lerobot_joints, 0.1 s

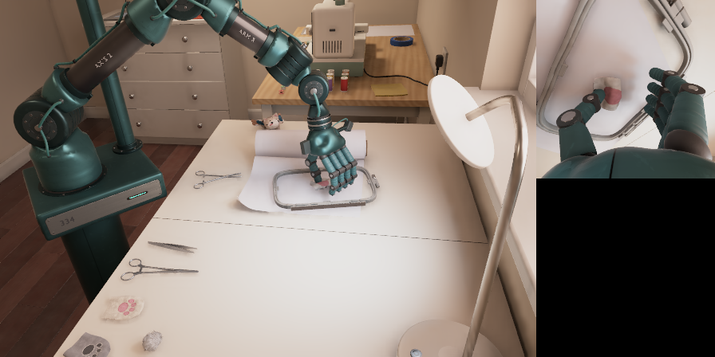R joints -59 51 87 11 35 44, 418 553 28, 20 2 -98, 97 13 20, 65, tips 0 -42 144, 35 41 146, 12 41 147, -12 41 147, -35 40 146. Camera 1150 -55 634, -73 43 -53, 54 84 -7
{"j1.pos": -59.0, "j2.pos": 50.6, "j3.pos": 86.5, "j4.pos": 11.3, "j5.pos": 35.1, "j6.pos": 44.3, "grip.pos": 51, "thumb_x.pos": 0.0, "thumb_y.pos": -42.2, "thumb_z.pos": 144.3, "index_x.pos": 34.5, "index_y.pos": 40.8, "index_z.pos": 146.4, "middle_x.pos": 11.5, "middle_y.pos": 40.9, "middle_z.pos": 146.6, "ring_x.pos": -11.5, "ring_y.pos": 40.9, "ring_z.pos": 146.7, "little_x.pos": -34.5, "little_y.pos": 40.3, "little_z.pos": 146.2}

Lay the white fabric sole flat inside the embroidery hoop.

{"j1.pos": -59.3, "j2.pos": 50.4, "j3.pos": 87.2, "j4.pos": 11.4, "j5.pos": 34.6, "j6.pos": 44.6, "grip.pos": 54, "thumb_x.pos": 0.0, "thumb_y.pos": -45.2, "thumb_z.pos": 144.4, "index_x.pos": 34.5, "index_y.pos": 41.1, "index_z.pos": 146.4, "middle_x.pos": 11.5, "middle_y.pos": 41.2, "middle_z.pos": 146.6, "ring_x.pos": -11.5, "ring_y.pos": 41.4, "ring_z.pos": 146.6, "little_x.pos": -34.5, "little_y.pos": 40.2, "little_z.pos": 146.2}
